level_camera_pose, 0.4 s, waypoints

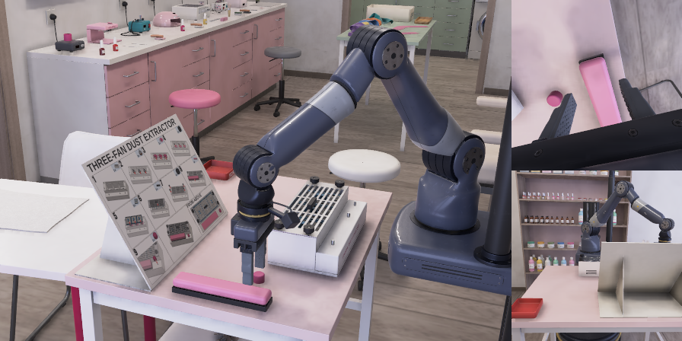R 7 639 1121, 0 100 1, -33 1 -94, 60. Base. Camera 718, 1 35 94, 100 -2 0
R502660530500600501467501406060 B500500500

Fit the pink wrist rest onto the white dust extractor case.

R485666536500600500466500406060
